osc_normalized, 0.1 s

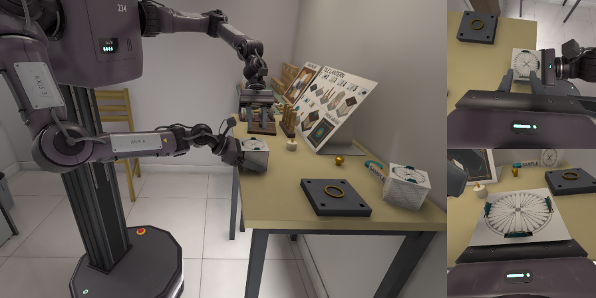R 562 89 922, 84 34 -42, 37 -93 0, 77. L 539 129 1031, 25 -62 -74, -93 -38 0, 35. Base. Camera 674 -575 1299, -30 84 -45, 94 35 3

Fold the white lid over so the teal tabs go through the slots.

[-0.063, -0.025, 0.030, 0.000, 0.000, 0.000, -0.90, -0.026, 0.038, 0.043, 0.000, 0.000, 0.000, -0.09, 0.000, 0.000, 0.000]
